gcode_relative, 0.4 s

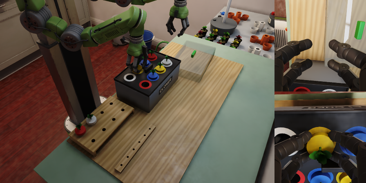R 460 -7 148, 0 0 -100, 0 100 0, 24, tips 19 -20 146, 18 20 146, -18 20 146, -18 -20 146. L 502 312 199, 0 0 -100, 100 8 0, 25, tips 19 20 146, 18 -20 146, -18 -21 146, -18 21 146. Base. Camera 934 -642 774, -43 56 -71, 82 58 -3

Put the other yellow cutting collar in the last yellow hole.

T1 G91 G1 X0.6 Y-0.5 Z-2.1 A0.0 B0.0 C0.0 S9.4
